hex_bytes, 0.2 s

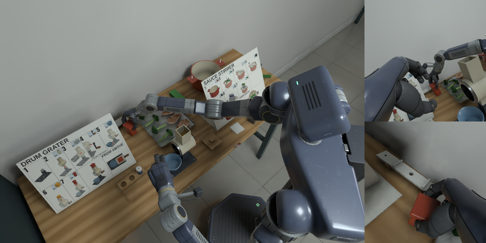R -295 1110 774, -17 95 -26, -83 0 56, 35, tips 15 21 124, 24 72 126, 6 72 125, -10 40 63, -21 39 57. L -81 898 440, -5 75 66, 39 63 -67, 44, tips 15 -17 124, 24 -76 125, 6 -76 125, -10 -40 66, -22 -39 60. Base. Camera 1173, -1 81 59, 100 1 0

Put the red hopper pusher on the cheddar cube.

800800800800800800C9D8008008008047E97FA8037EE8018017FF7EE8068017EA8008008008008008008BD800800800800800800800800800800800800800800800800800800
